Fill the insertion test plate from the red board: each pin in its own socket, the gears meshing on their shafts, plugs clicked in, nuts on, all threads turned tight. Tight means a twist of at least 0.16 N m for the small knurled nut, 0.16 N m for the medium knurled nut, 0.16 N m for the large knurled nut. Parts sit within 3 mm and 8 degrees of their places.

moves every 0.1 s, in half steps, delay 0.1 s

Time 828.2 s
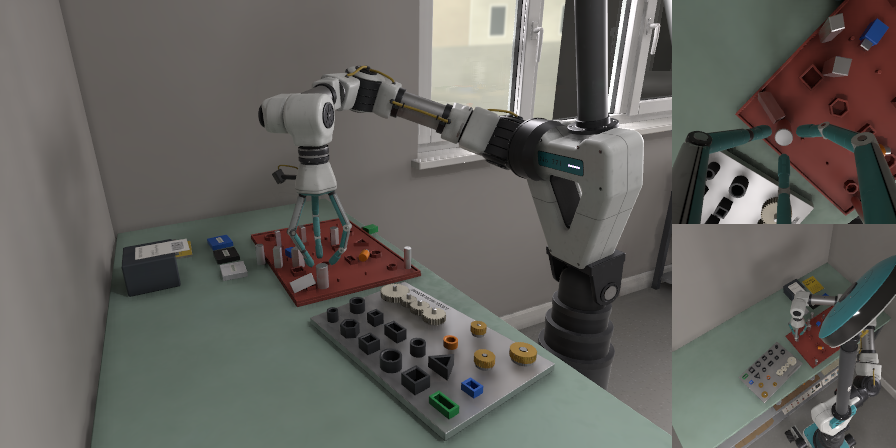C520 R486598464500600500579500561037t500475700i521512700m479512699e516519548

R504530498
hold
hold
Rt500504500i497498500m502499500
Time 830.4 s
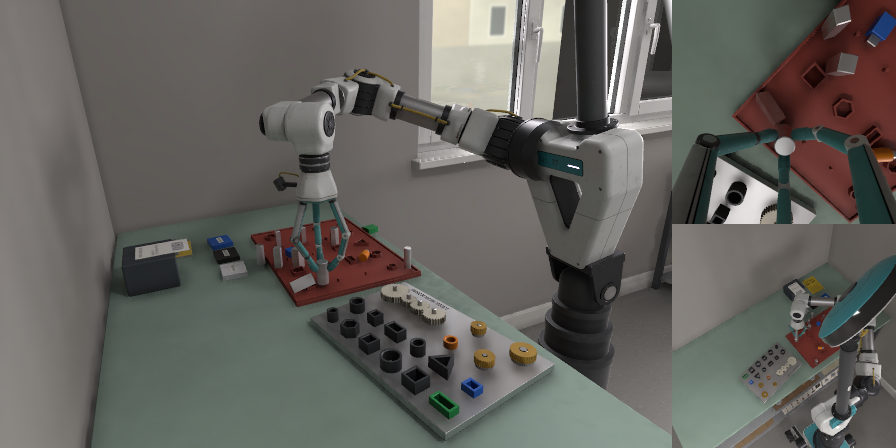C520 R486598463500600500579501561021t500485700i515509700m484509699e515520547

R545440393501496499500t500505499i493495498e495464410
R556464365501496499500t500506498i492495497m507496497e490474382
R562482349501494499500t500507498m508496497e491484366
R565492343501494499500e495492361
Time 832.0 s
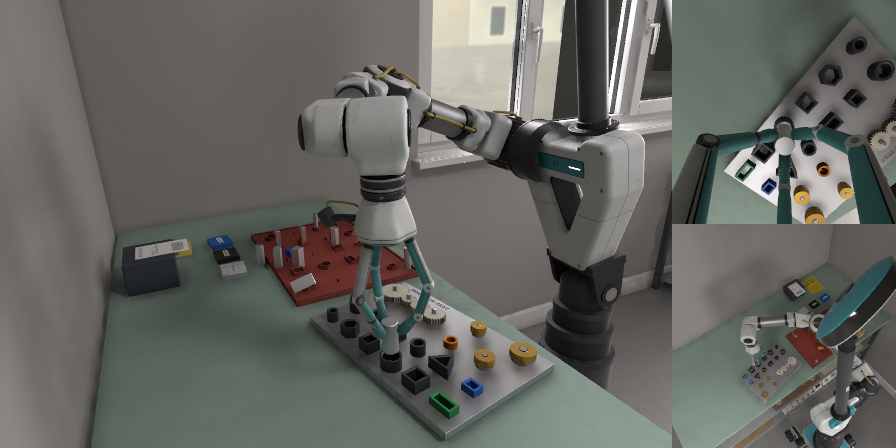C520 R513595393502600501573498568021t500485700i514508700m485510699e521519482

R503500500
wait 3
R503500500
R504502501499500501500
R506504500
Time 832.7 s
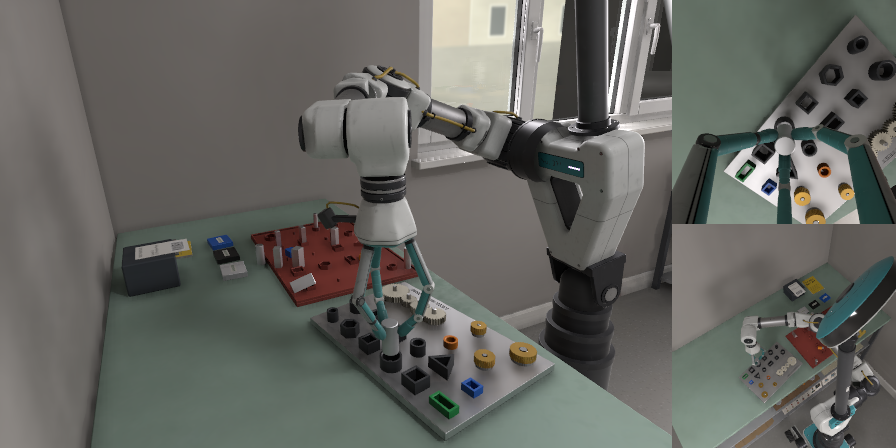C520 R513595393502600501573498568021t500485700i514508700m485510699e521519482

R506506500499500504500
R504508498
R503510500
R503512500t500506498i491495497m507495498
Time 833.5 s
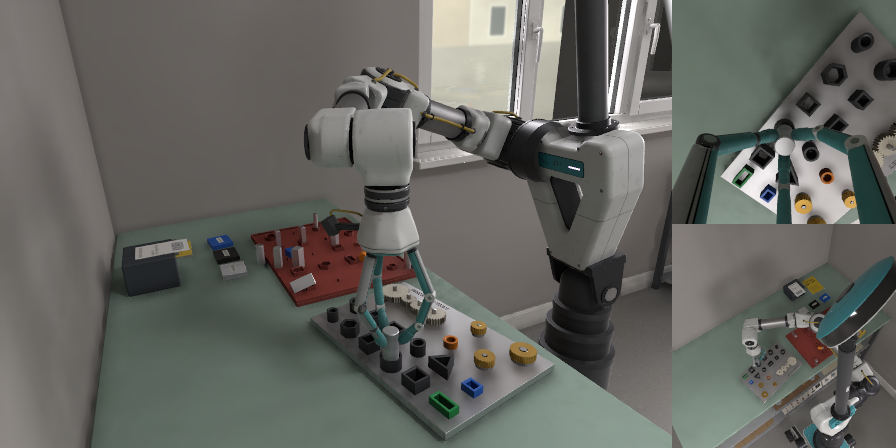C520 R514599393500600500573500568021t500485699i514509700m484509699e520519483

R501512499
R501512499
R501512499
R503512500m509495497
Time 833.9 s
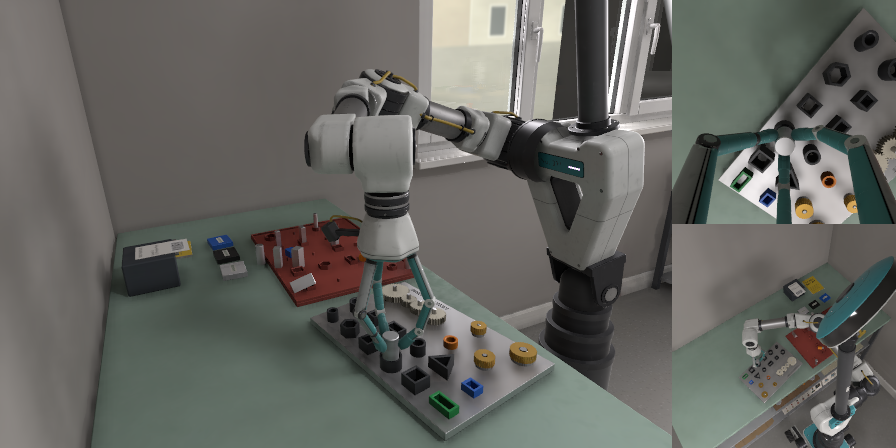C520 R514601393500600500573500568021t500485699i514509700m484509699e520521482

hold
hold
R503500500
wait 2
Rt500503499i496497499m504498499
Rt500499500i500500501m500500501
Ri501501500m499500500
Rt500499500i501501500m499501500
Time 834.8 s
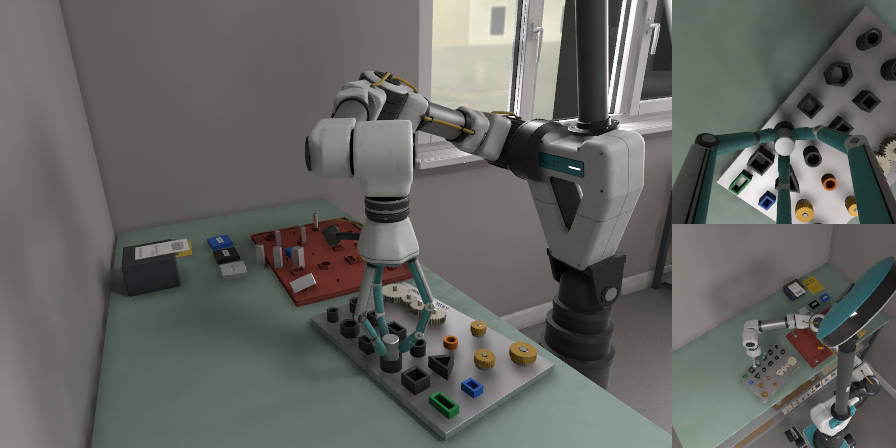C520 R514602393500600500573500568023t500484700i515509700m483510700e520521482

Rt500498500i502501499m498501499
Rt500497500i502501500m498501500
Rt500493500i505503500m495503500
Rt500494500i505502500m497502500
hold
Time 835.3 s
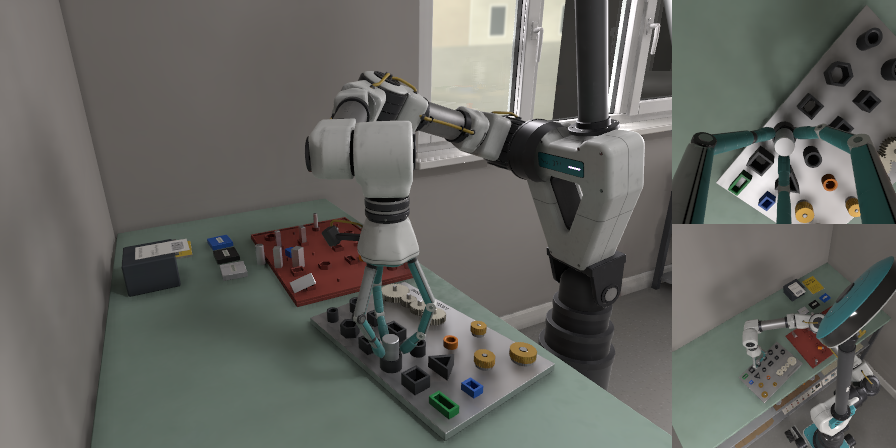C520 R514602393500600500573500568030t500479700i518511700m480511699e520521482

hold
R503486500
R503466500
R492446517t500494500i505503500m495503500
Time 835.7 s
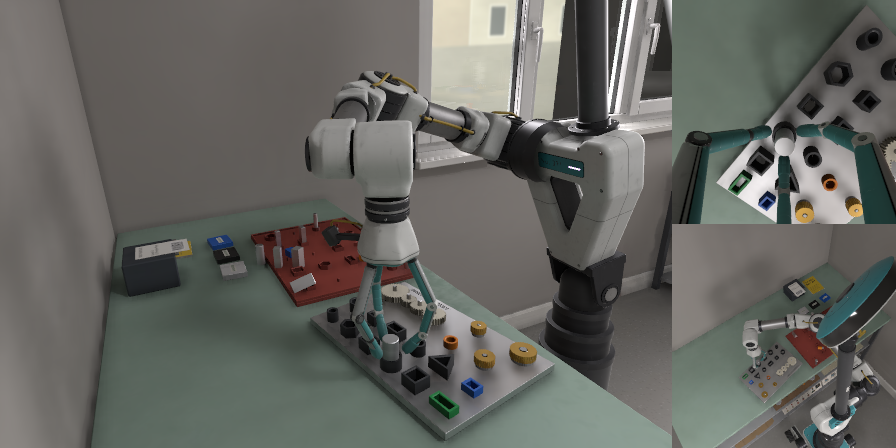C520 R514602393500600500573500568037t500476700i522512700m479513699e520521482

R476434545t500489500i509506500m490505500e494466543
R455440580t500485500i513508500m487507500
R441460611
R432480630
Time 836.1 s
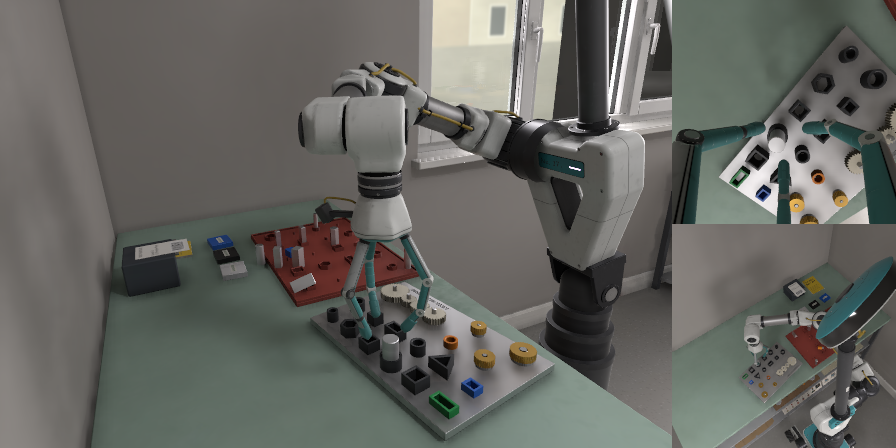C520 R511594399500600500573500568059t500464700i531518700m469518699e519516488

R426492640
R423496643501498499500
R423498643e480506627
R425498642
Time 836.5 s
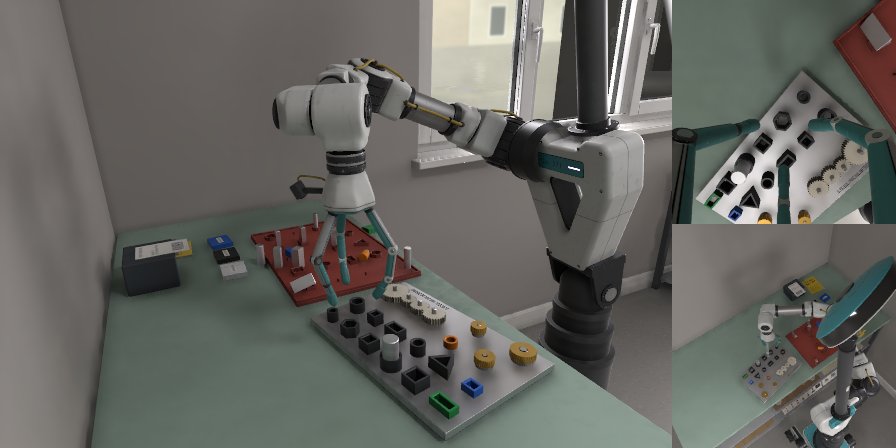C520 R499591420500600500573500568069t500459700i535521700m465520699e514515508

R425498642
R425498642501498501500
R422498642
R426504637e506520607
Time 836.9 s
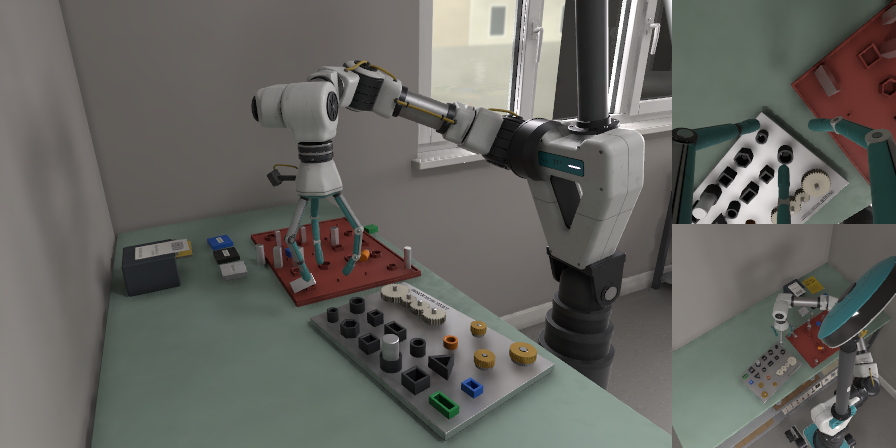C520 R487591442500600500572500569069t500459700i535521700m465520699e513516528

R432514627e508522593
R448530601e506524572
R466542566
R483542534
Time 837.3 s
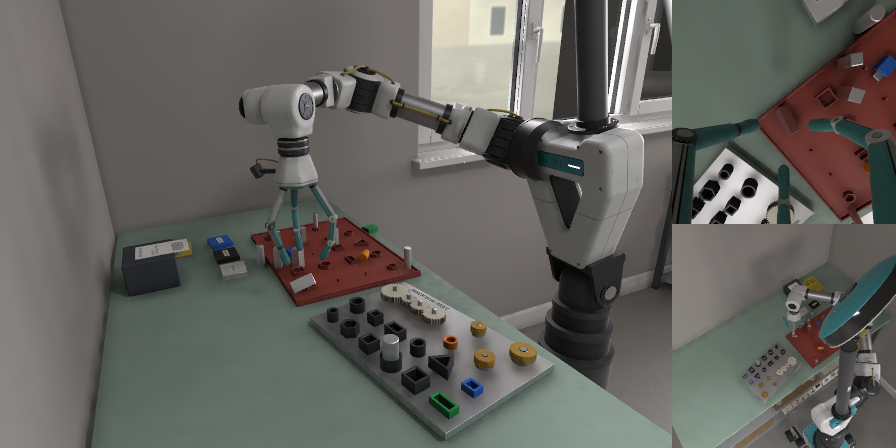C520 R475594464500600500572500569069t500459700i535521700m465520699e514520545

hold
hold
R503502500
hold
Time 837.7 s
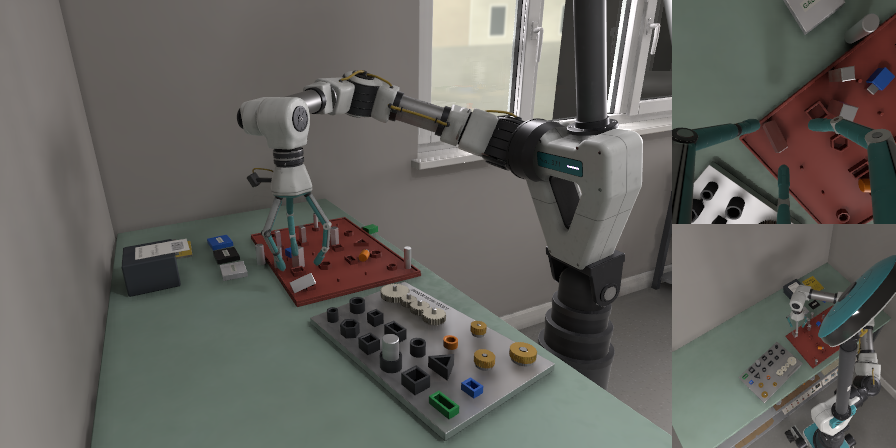C520 R474598467500600500572500569069t500459700i535521700m465520699e514522547

hold
hold
R504508496500512500500
R507518493500524500500
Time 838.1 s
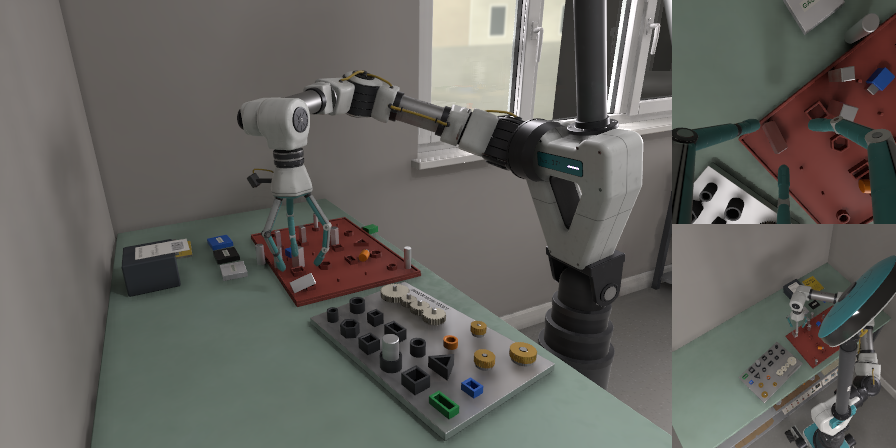C520 R474599467500600500572500569069t500459700i535521700m465520699e514522547

R508528488500536500500
R509532487500542500500
R509532487499542501500
R509534487499540501500
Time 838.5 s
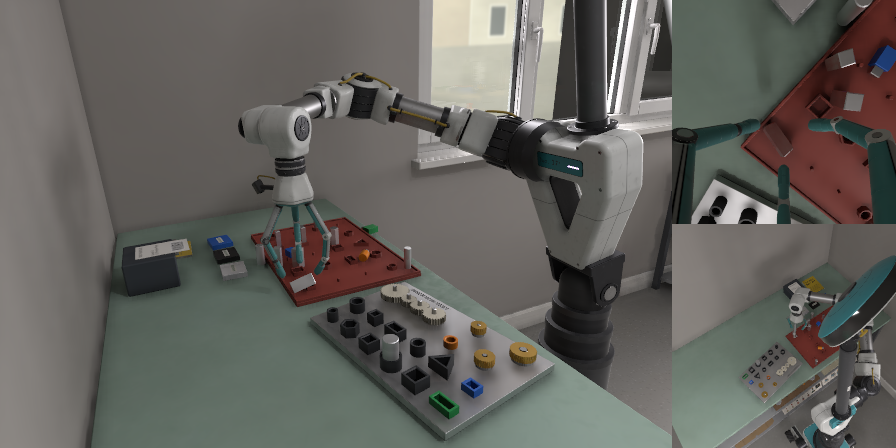C520 R475603465500600500583500555069t500459700i535521700m465520699e513523546

R509532490499530501500
R508532494500518500500
R511522497
R514514502
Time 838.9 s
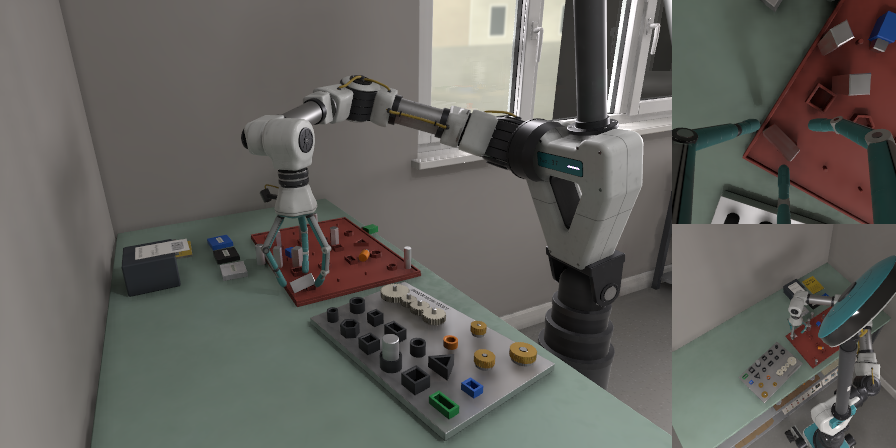C520 R475609464500600500591500542069t500459700i535521700m465520699e513524545

R519504503
R520500505
R521498503
R520498502
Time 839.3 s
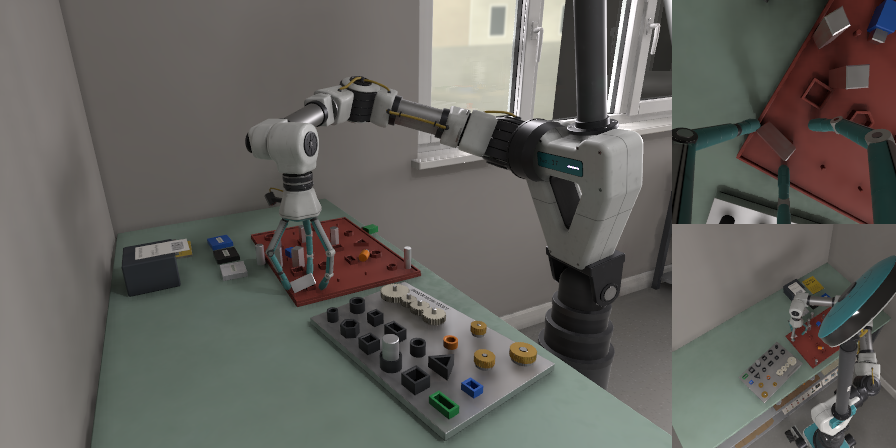C520 R478610465500600500591500541069t500459700i535521700m465520699e513525546

R517496502
R514492502
R507480501
R503466500500498500500e504488501
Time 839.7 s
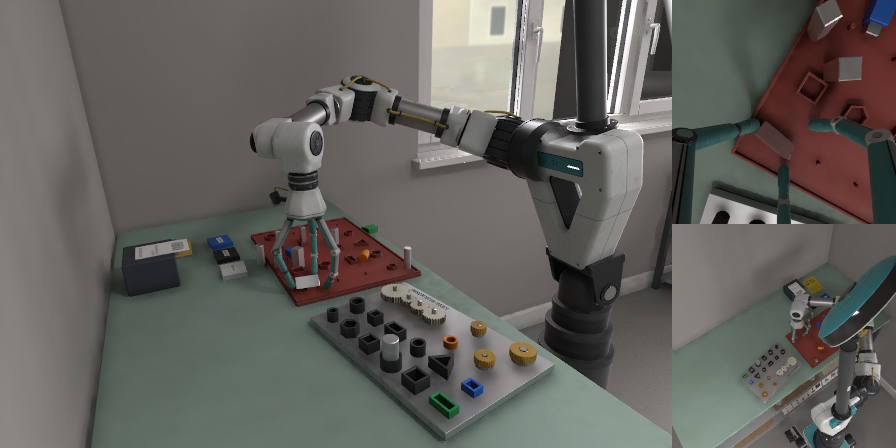C520 R480610465500600500591500541070t500459700i535521700m465520699e513525547

R499460501500488500500e506486503
R496458504500474500500e504490504
R493466507500462500500e503496505
R492472509500458500500
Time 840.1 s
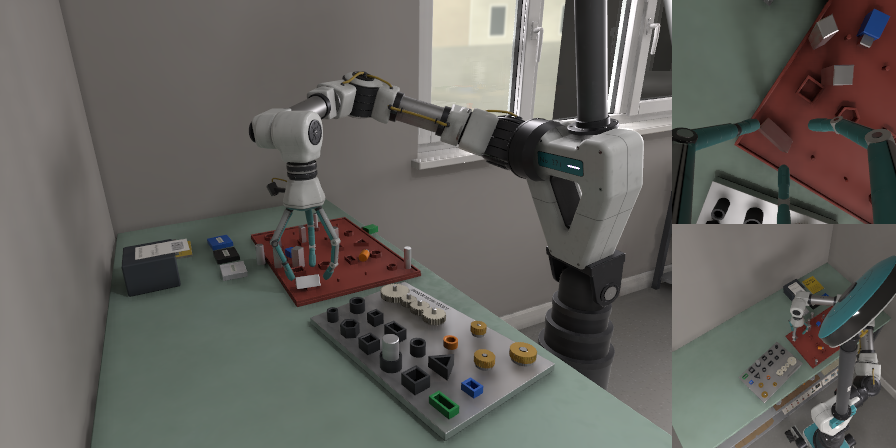C520 R480604465500600500588500548069t500459700i535521700m465520699e514522548

R495476509500458500500
R496478507500462500500
R497486506500472500500
hold
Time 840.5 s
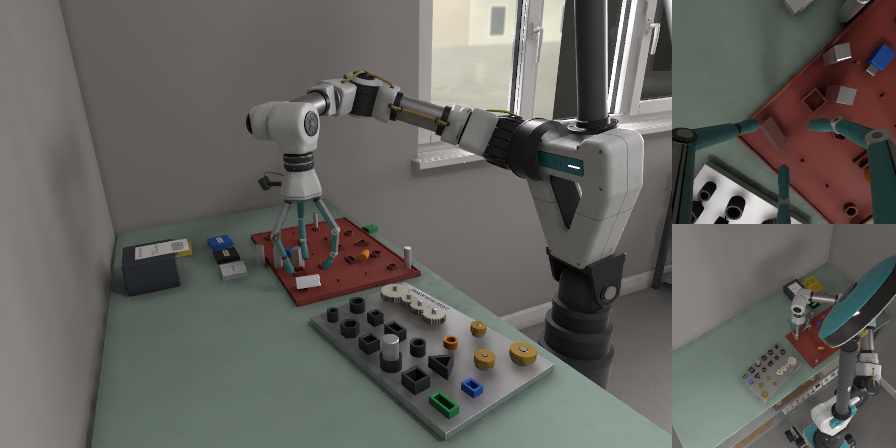C520 R478601467500600500575500566069t500459700i535521700m465520699e515522549

hold
hold
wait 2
R501510496500502500500
R498522496501504501500
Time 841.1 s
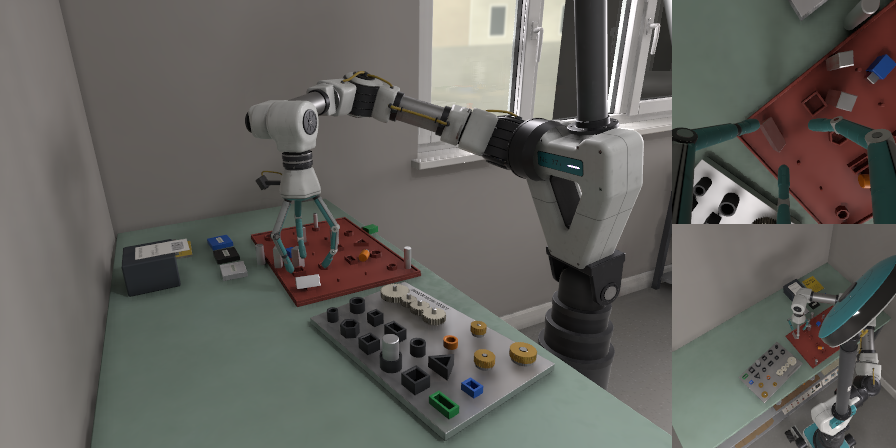C520 R478600467500600500572500569069t500459700i535521700m465520699e515522549

R497532495
R498532496501504501500
R500522497
hold
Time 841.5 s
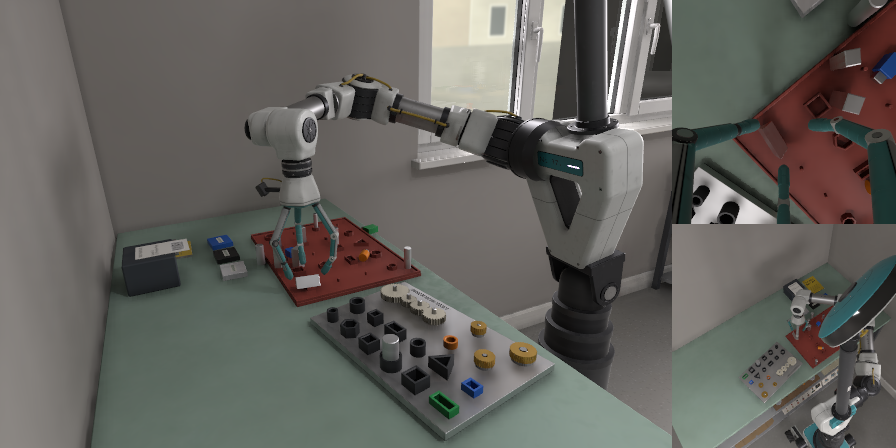C520 R477605467500600500574500568069t500459700i535521700m465520699e514524548

hold
hold
hold
hold
R503502500
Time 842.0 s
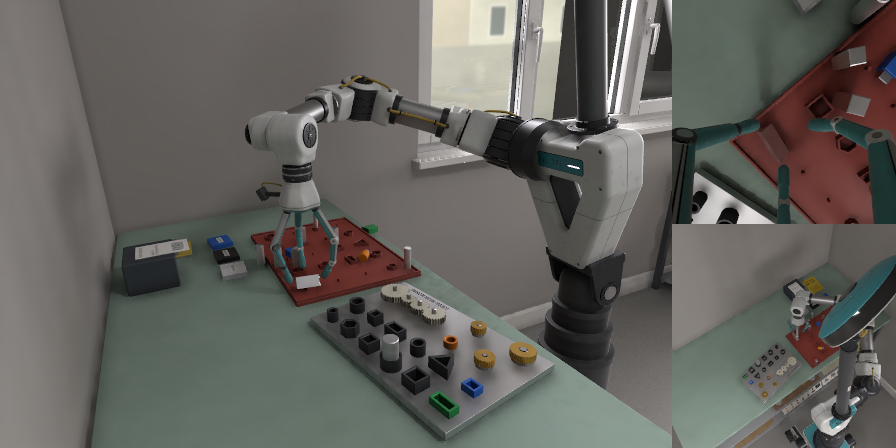C520 R477606467500600500574500567069t500459700i535521700m465520699e514525548

R503504500
R503508500
R503510500
R503510500
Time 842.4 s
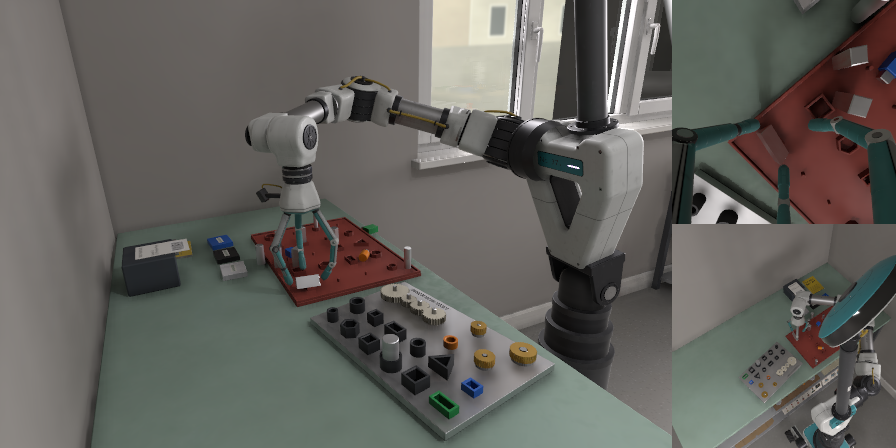C520 R477607467500600500574500567069t500459700i535521700m465520699e513525548

R503510500499500499500
hold
hold
R503498497500500500500
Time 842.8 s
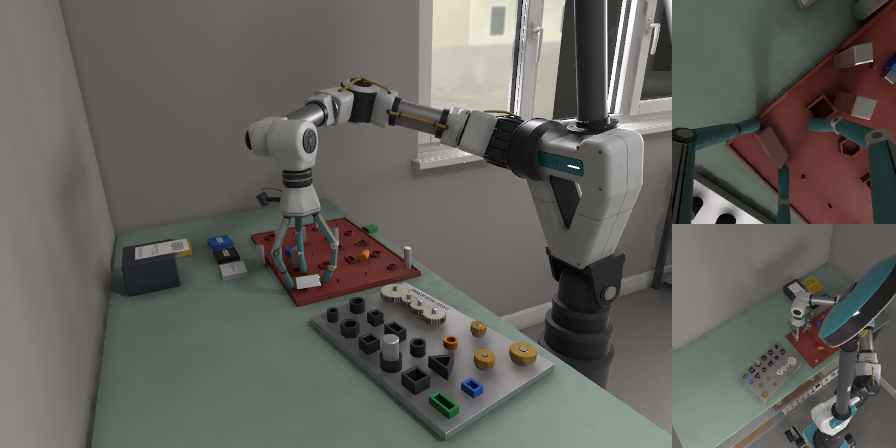C520 R477609467500600500574500567069t500459700i535521700m465520699e513526548

hold
hold
hold
R503498500t500503500i498498500m502499500
Rt500509500i493495500m507496500
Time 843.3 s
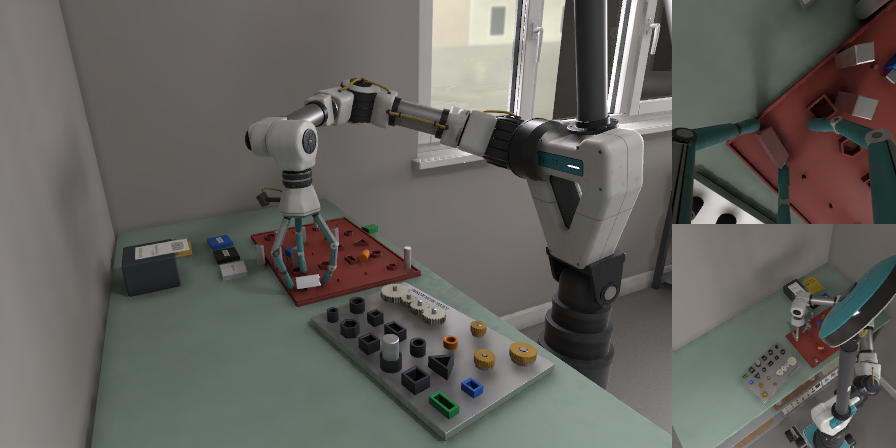C520 R477609467500600500574500567069t500459700i535521700m465520699e513526548

Rt500512500i490494500m510494500
Rt500501500i498499500m501500500
Rt500503499i496498499m505496499
Rt500508497i491495497m511492497
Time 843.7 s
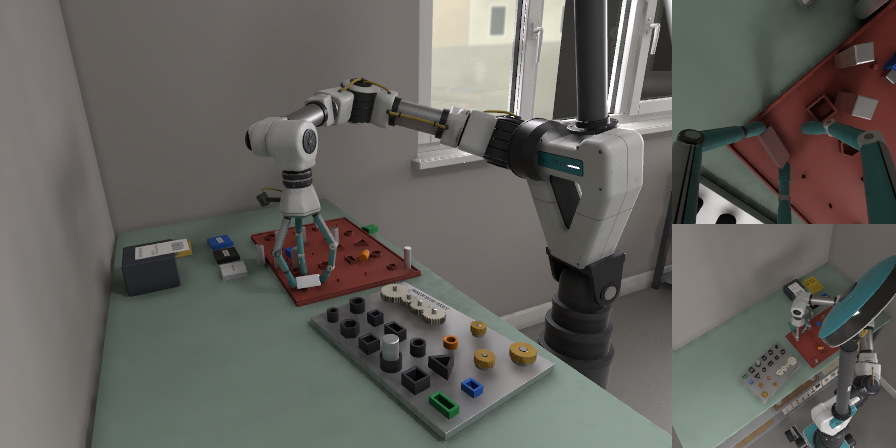C520 R477609467500600500574500567055t500466700i528516700m470518700e513526548

Rt500511497i488493496m514491496
Ri492495498m512490497
Rt500512498i494497499m512486497
Rm510485497
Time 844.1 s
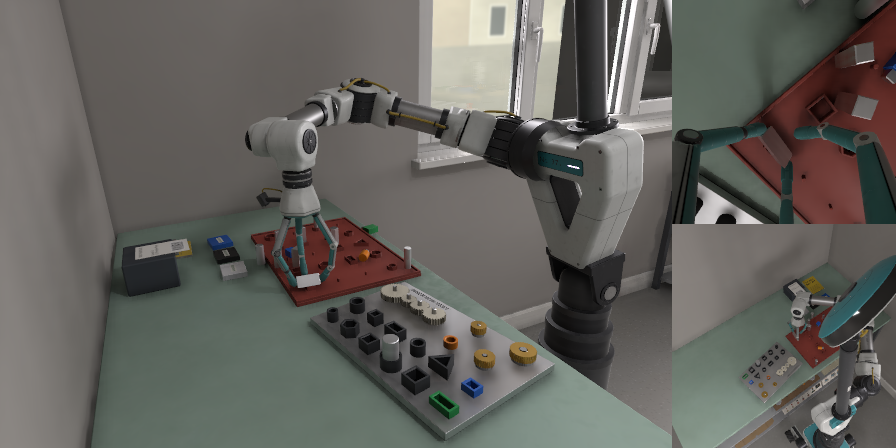C520 R477609467500600500574500567044t500468698i517510696m474520699e513526548

hold
hold
R504474498t500511498m510484496
R509450492500504500500
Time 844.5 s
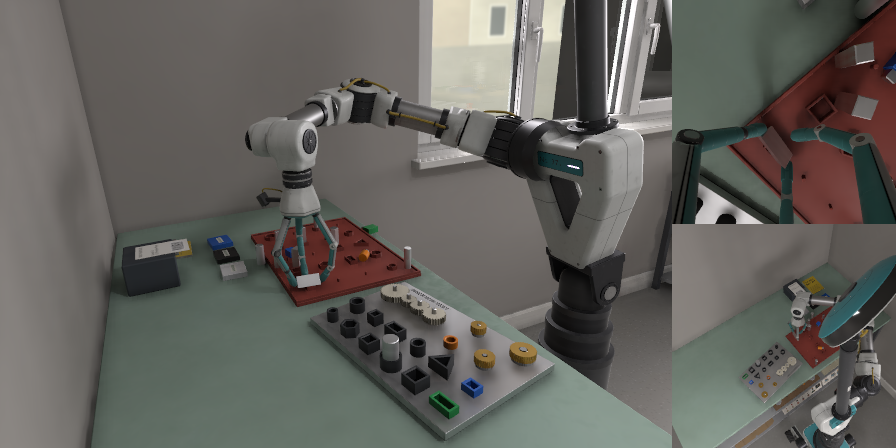C520 R477609467500600500574500567041t500469699i514508696m474520699e513526548

R529426470500520500500e508460483
R558422444501540501500
R587440414501562501500
R606464396501578501500m510483496
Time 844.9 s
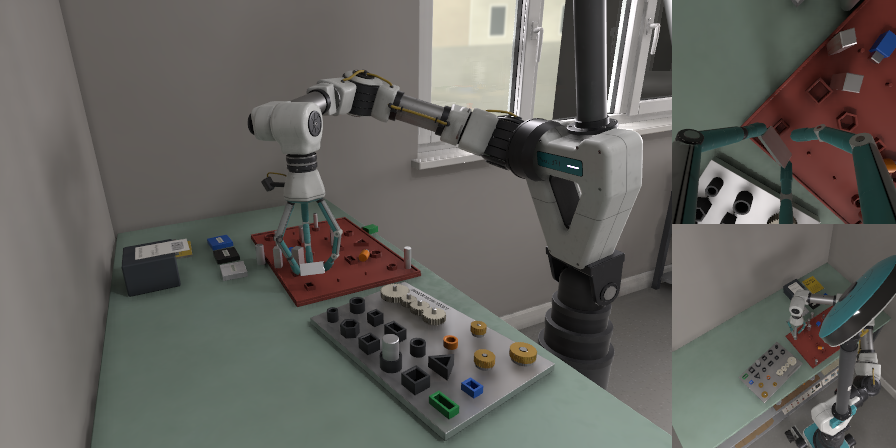C520 R482599462500600500581500558041t500468699i514508696m473519699e514521546

R615484389501584499500
R611498393500582500500
R589514416500564500500e502478429
R561530444500542500500e499492453
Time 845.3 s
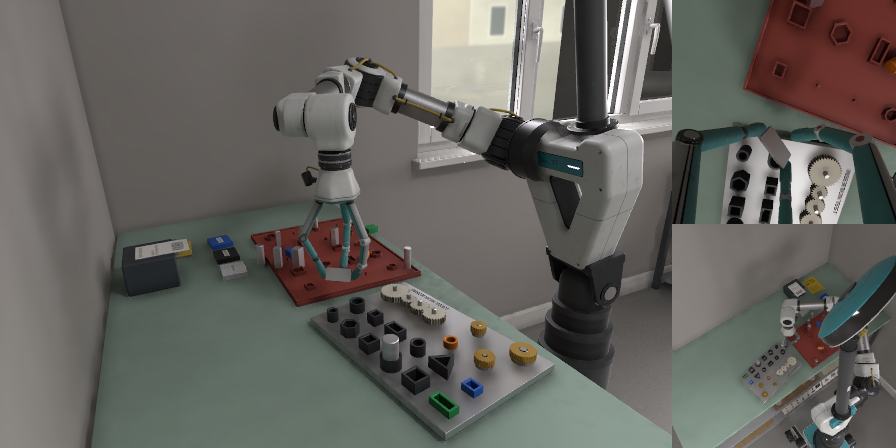C520 R498597446499600501598500519042t500468699i514508696m473518699e515514534

R532528473
R513518488499510499500
Rm509483496
R504500498
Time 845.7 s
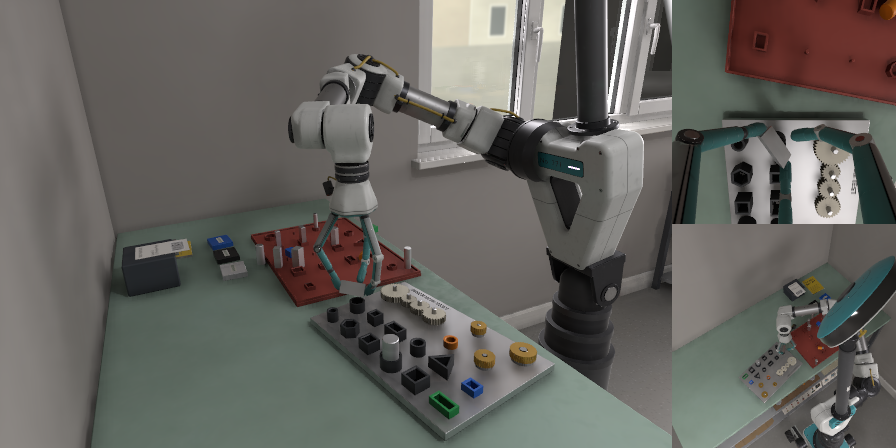C520 R503601440500600500600500505042t500468699i514508696m472518699e515513527

hold
hold
hold
R501502499
R501506499m512485496
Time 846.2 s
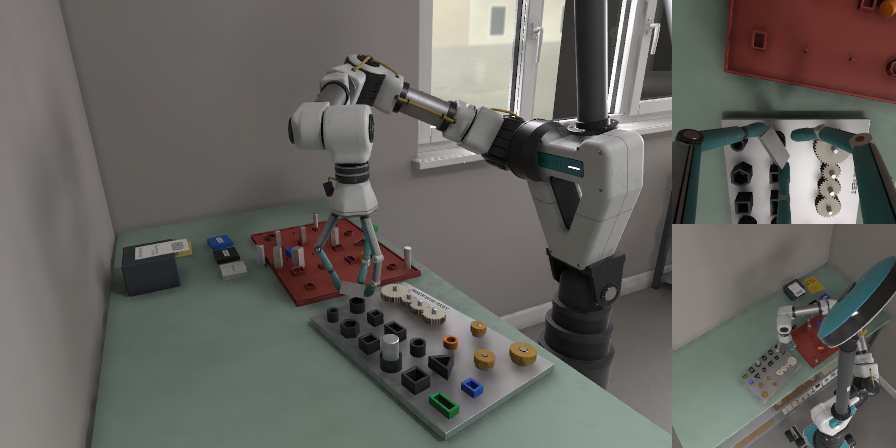C520 R504601440500600500600500505042t500468699i514508696m470517699e514513528

R500508497
R501510499
R503510497
R504510498
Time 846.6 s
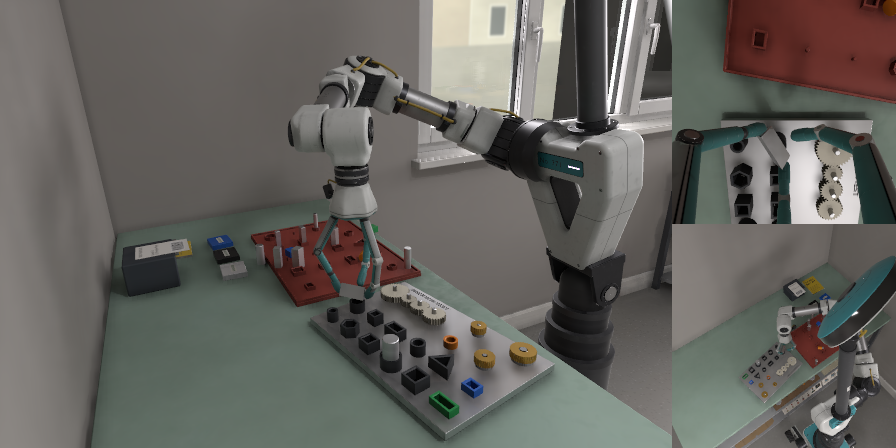C520 R503602440500600500600500505042t500468699i514508696m471517699e514513527

R503510500
R503510500
hold
hold
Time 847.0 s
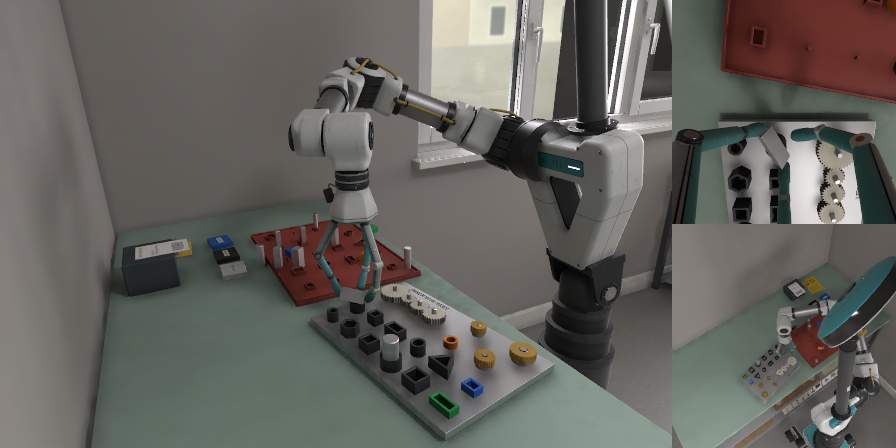C520 R503604440500600500600500505042t500468699i514508696m471517699e514514527

hold
Rt500508499m509489498
Rt500503499m503496499
Rt500499500m499500500
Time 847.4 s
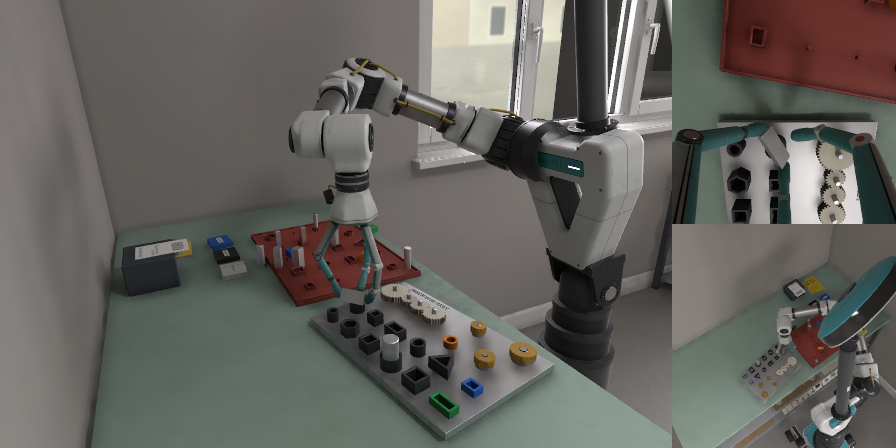C520 R503605440500600500600500505043t500468699i514508696m471517699e514515527

Rt500499500i501501500m499501500
Rt500499500i502501500m498501500
Rt500498500i503502500m498501500
Rt500494500i508504501m495502500
Rt500493500i515509502m495502500
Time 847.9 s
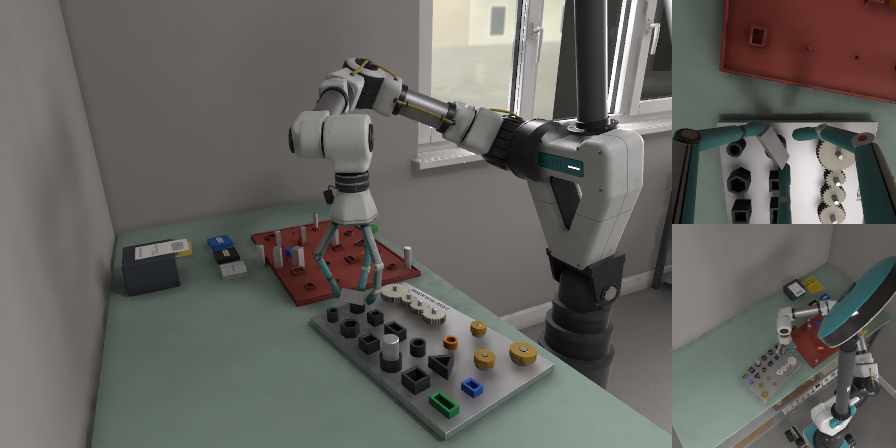C520 R503605440500600500600500505049t500465699i517510696m468519699e514515527

Rt500497500i515508502m497501500
Ri510506502m501499500
Ri505503501
Ri502501501
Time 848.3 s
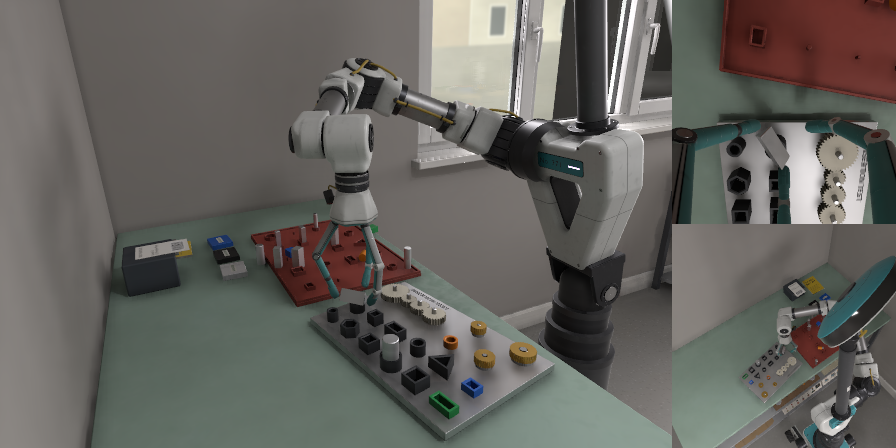C520 R503605440500600500600500505067t500460699i534520699m465520699e514515527

R501494499
R501478499499500499500
R499458499497504497500
R492446500494510486500
R485444502489518477500t500502500i498499500m502499500
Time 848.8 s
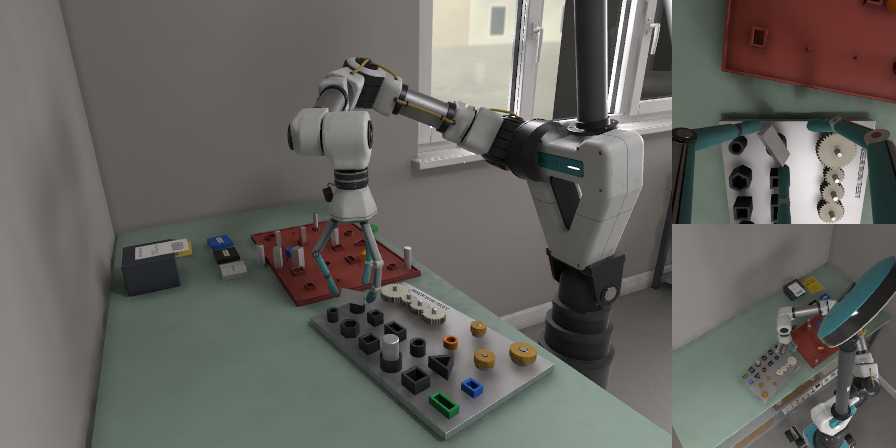C520 R503603440501600499600499505067t500460699i534520699m466520699e514514528

R478456504485524465500t500508500i493496500m507496500
R472468504485528460500t500511500i490494500m510494500
R471478506485530457500t500511500i490494500m510494500
R471486506486530455500t500511500i490494500m510494500
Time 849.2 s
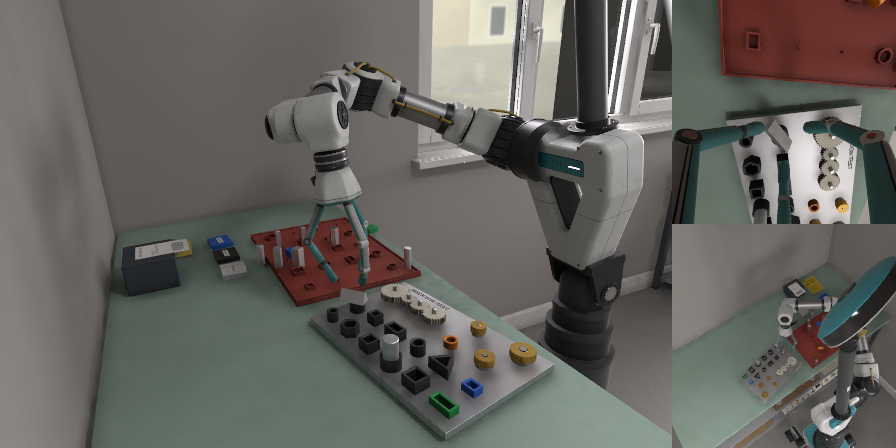C520 R501595440518598491598482492048t500470699i526515699m474515699e512519533

R471492506487530454500t500502500i499500500m501500500
R471496506490528454500t500504499i494496498m506497498
R470500503492528452500t500501500i498499500m502499500
R472502504493526451500t500503501i497498501m503498501
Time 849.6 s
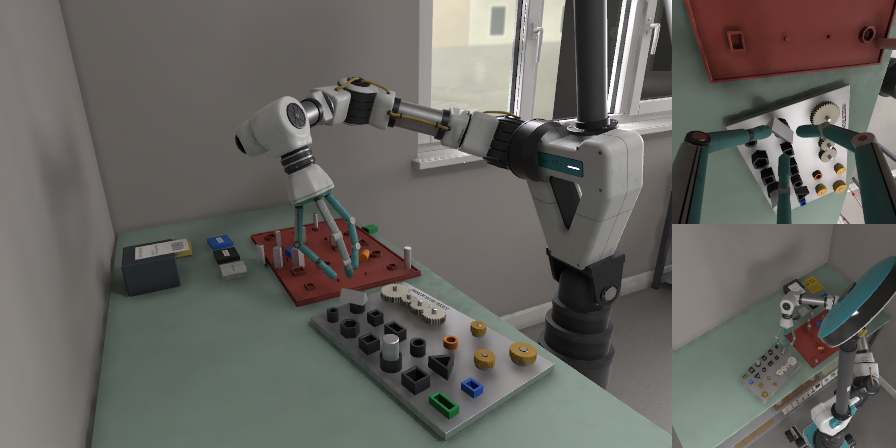C520 R498593441536591481590461481035t500476699i520512699m479512699e510526536

R473504503494526452500t500503501i498499501m502499501
R476504503496522456500t500499500i499500500m499500500
R482504502498518463500t500505498i494496498m506496498
R487502502498514472500t500502500i499500500m501499500
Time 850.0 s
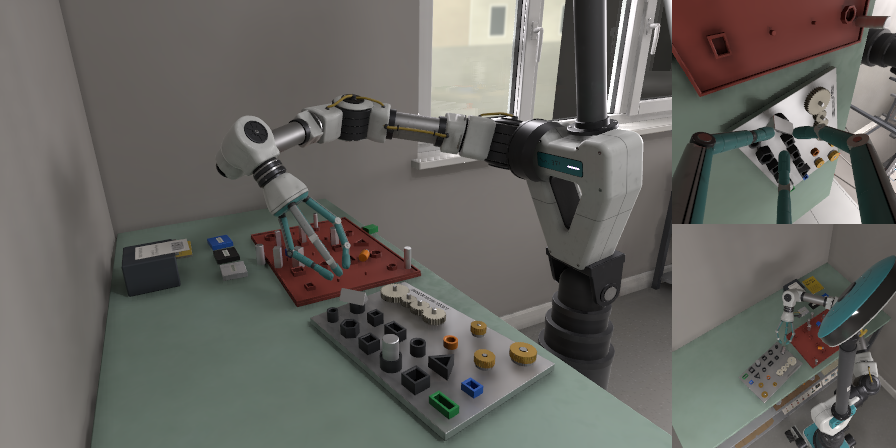C520 R494593441555579472573438471027t500479699i517510699m483510699e508536534

Rt500503500i497498499m503498499
R497500500t500506499i492496498m507496498
Rt500500501i502501501m499501501
hold
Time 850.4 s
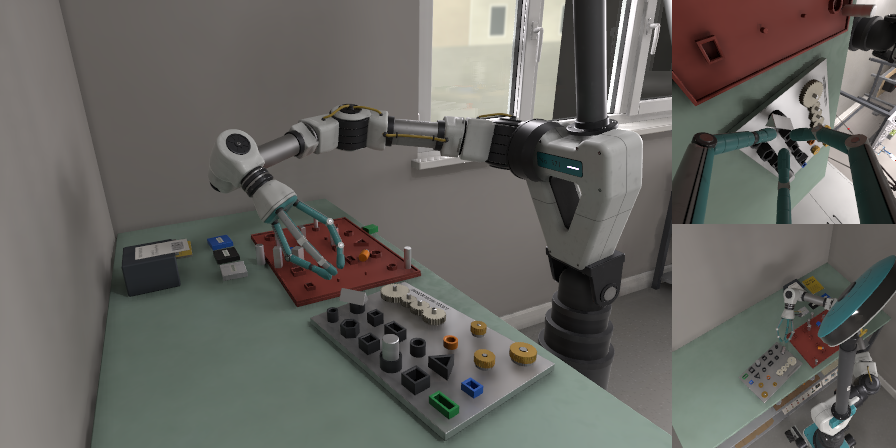C520 R493593441562571467563430468013t500486698i510506698m489506697e507541533

Rt500496501
hold
R504500498
R504512498
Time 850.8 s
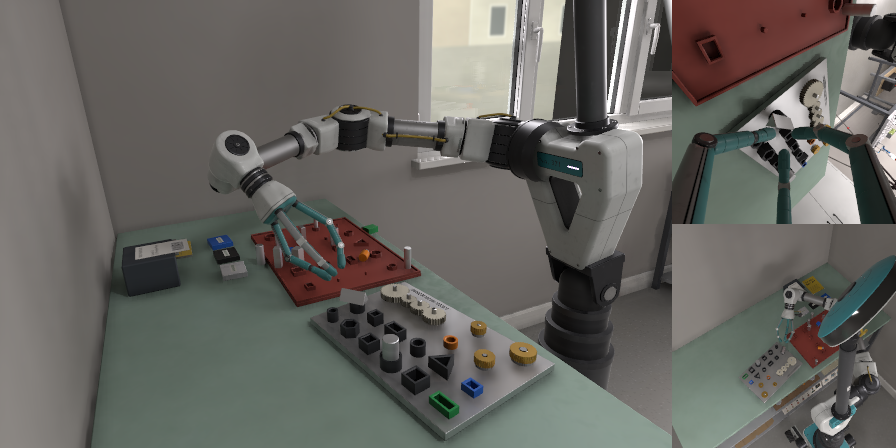C520 R492593441562571467563430468024t500481700i516509700m485509700e507541533

R507526498e497508495
R511536497501498499500e498516493
R515538495
R521536492
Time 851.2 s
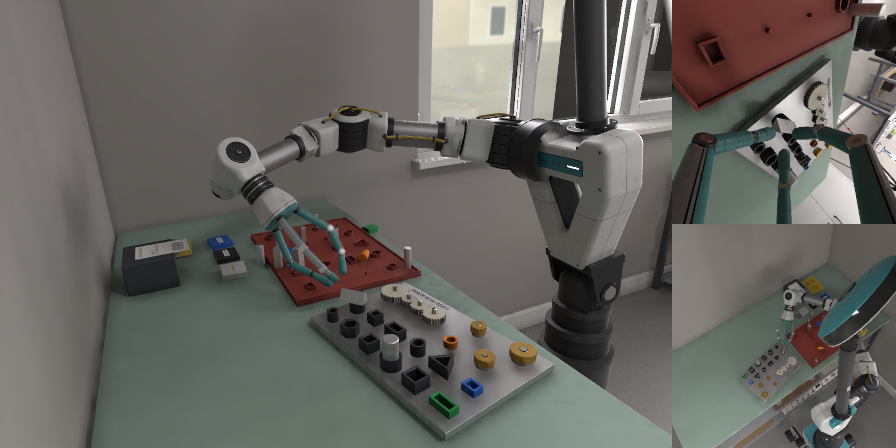C520 R493597441563571468563429468024t500481700i516509700m484509700e507541533

R521532492500500500500
hold
R511510497
R505502497
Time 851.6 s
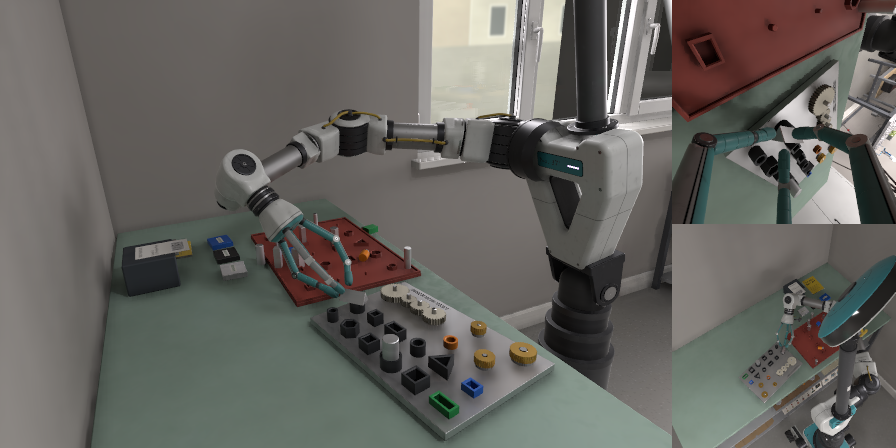C520 R496602440563571468563429468024t500481700i516509700m484509700e506544533

hold
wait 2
R501502499
R501508499
R503512497
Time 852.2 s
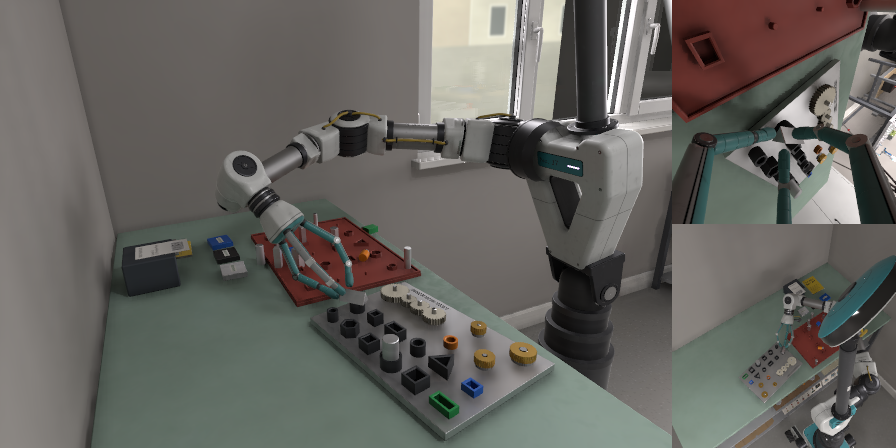C520 R496603439563571468563429468024t500481700i516509700m484509700e506544533

R504512498
R508510497
R512506495
R514502494
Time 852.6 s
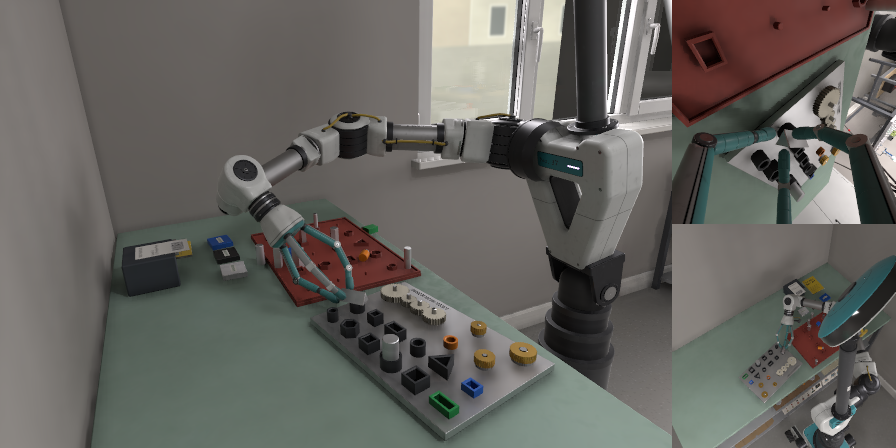C520 R496605439563571468563429468024t500481700i516509700m484509700e506545533

R515500492
R518498492
R518498492
hold
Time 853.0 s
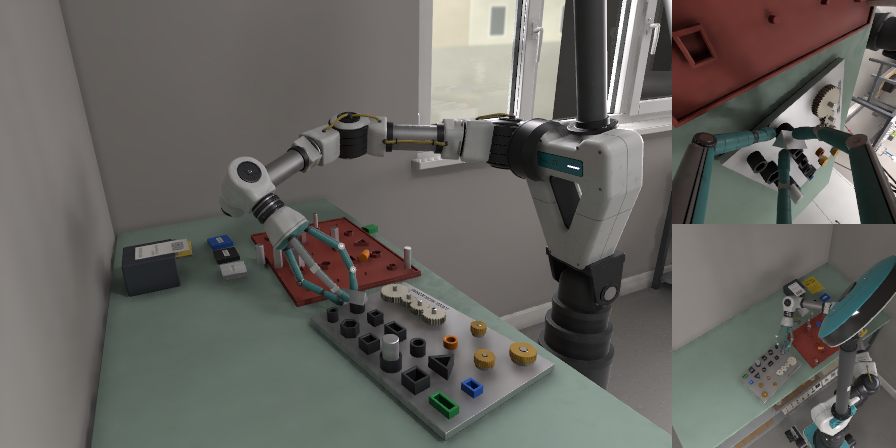C520 R498605438563571468563429468024t500481700i516509700m484509700e506545533

hold
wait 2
Rt500505500i495497500m504497500
hold
Rt500505500i495497500m504497500
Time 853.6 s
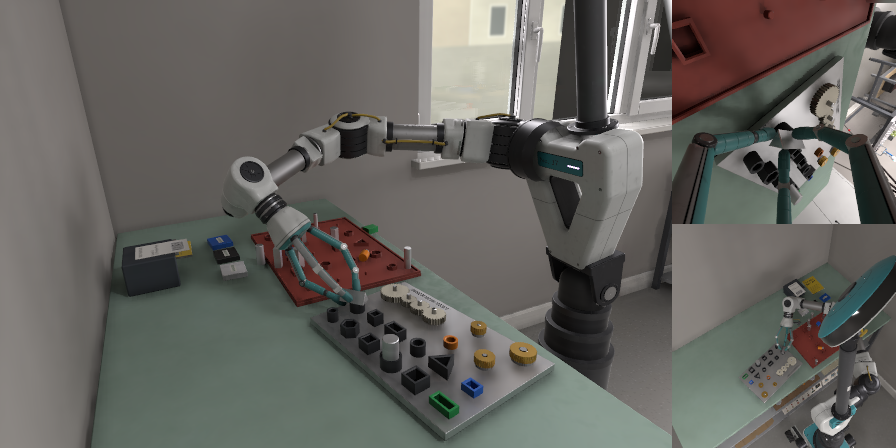C520 R499605438563571468563429468019t500484700i513508700m486508700e506545534

Rt500501499i498499499m502499499
Rt500505498i493496497m507496497
Rt500506497i491495496m509495496
Rt500506498m508496497
